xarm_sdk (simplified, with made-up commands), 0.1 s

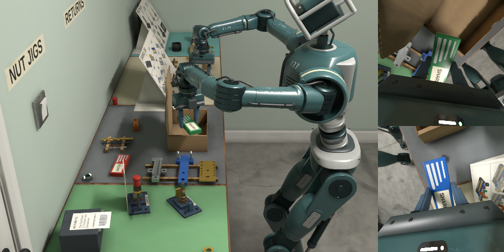R 490 -321 151, -1 17 -99, 100 3 -1, 47. L 494 95 146, 0 0 -100, -87 -49 0, 47. Base. Camera 265 1689 985, 13 -88 -47, -99 -13 -2
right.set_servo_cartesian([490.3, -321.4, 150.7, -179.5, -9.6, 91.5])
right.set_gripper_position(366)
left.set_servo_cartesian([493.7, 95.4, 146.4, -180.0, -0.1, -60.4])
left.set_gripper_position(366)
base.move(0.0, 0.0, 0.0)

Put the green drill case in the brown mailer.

right.set_servo_cartesian([488.3, -309.8, 151.6, -179.7, -9.6, 94.6])
right.set_gripper_position(300)
left.set_servo_cartesian([498.8, 44.0, 137.6, -179.8, -0.3, -68.7])
left.set_gripper_position(301)
base.move(-0.1, 0.0, 0.0)
